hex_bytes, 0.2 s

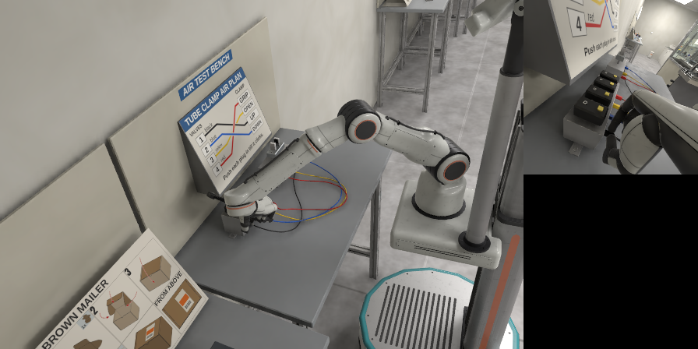R -183 1082 1150, -22 97 11, 50 1 87, 0, tips 21 52 155, 26 78 158, 9 64 89, -14 61 80, -31 59 72. Base. Camera 1122, -8 60 80, 99 13 0

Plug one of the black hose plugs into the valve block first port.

7AA8027F2800800800FEF7F87CB81F7F48348248008008008008008008008008008068007FD
